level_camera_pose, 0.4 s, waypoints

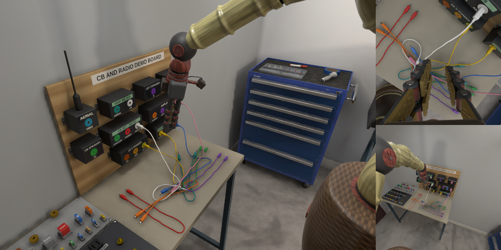R -63 444 765, -18 97 13, -12 -16 98, 23. Camera 743, 0 52 86, 100 -1 0
R484611441482597513488484598023

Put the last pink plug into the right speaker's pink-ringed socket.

R491634429479597514441476577023
